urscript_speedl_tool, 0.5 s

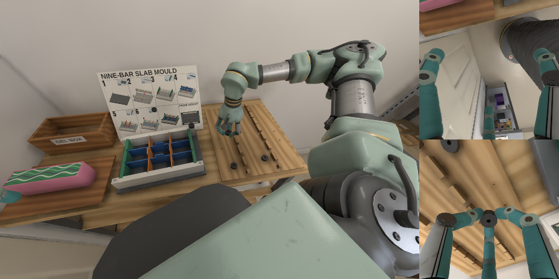R 80 445 411, 0 100 0, -62 0 78, 21, tips 0 -19 146, 16 10 146, -16 9 146. L -403 238 35, 0 100 0, 88 0 47, 142, tips 0 82 147, 71 -41 147, -71 -41 147. Base. Head -28 50. Camera 538, 0 77 64, 100 0 0

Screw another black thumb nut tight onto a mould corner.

speedl(in_tool([0.220, -0.034, -0.026, 0.00, 0.01, -0.73]), a=5) # right
rq_move(243) # right
set_thumb([0.000, 0.000, 0.000]) # right
set_index([0.000, 0.000, 0.000]) # right
set_middle([0.000, 0.000, 0.000]) # right
speedl(in_tool([0.000, -0.001, 0.000, 0.00, 0.00, 0.00]), a=5) # left
rq_move(0) # left
set_thumb([0.000, 0.000, 0.000]) # left
set_index([0.000, 0.000, 0.000]) # left
set_middle([0.000, 0.000, 0.000]) # left
set_base([0.000, 0.000, 0.000])
set_head([0.00, 0.00])
